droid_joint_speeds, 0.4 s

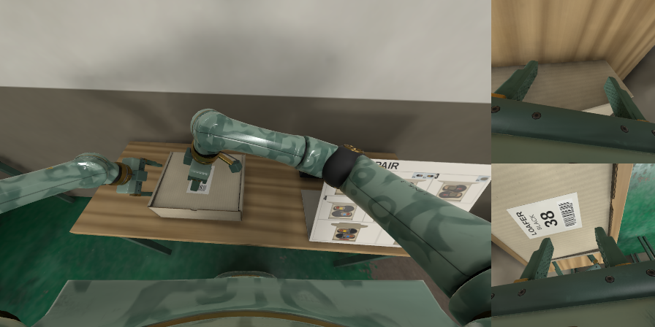R joints 69 -1 -75 90 93 -98 26, 399 148 950, 1 37 -93, -100 5 1, 60. L joints 55 74 -79 107 81 -42 -49, 454 336 848, 39 -31 -87, 91 -3 42, 96. Torso joints 349. Base. Head 0 53. Camera 136 0 1376, 60 0 -80, 0 -100 0

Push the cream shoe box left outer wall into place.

[0.34, 0.43, 0.13, 0.59, 0.56, -0.24, 0.32, 0.45, -0.01, -0.11, 0.01, 0.10, -0.23, -0.10, 0.31, 0.13, 0.000, 0.000, 0.000, 0.000, 0.00, 0.00]
